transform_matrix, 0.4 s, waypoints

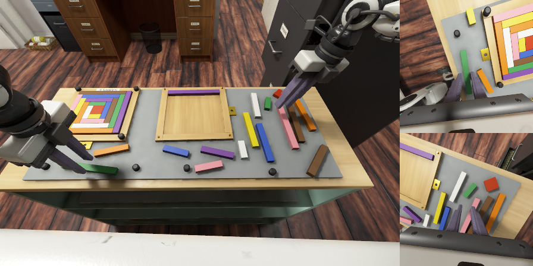R 540 -253 73, 3 21 -98, 29 -94 -19, 26. L 326 314 49, 0 -1 -100, 100 -9 0, 27. Base. Head 2 55. Camera 142 2 462, 58 2 -82, 3 -100 0
right matrix: 0.958 0.285 0.029 0.540 0.274 -0.939 0.208 -0.253 0.086 -0.191 -0.978 0.073; gripper: 0.026
left matrix: 0.091 0.996 0.001 0.326 0.996 -0.091 -0.006 0.314 -0.005 0.001 -1.000 0.049; gripper: 0.027
base: 0.000 0.000 0.000
head: 0.029 0.958

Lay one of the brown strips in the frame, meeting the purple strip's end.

right matrix: 1.000 0.025 0.013 0.524 0.022 -0.977 0.210 -0.302 0.018 -0.210 -0.978 0.059
left matrix: 0.091 0.996 0.001 0.326 0.996 -0.091 -0.005 0.314 -0.005 0.001 -1.000 0.049
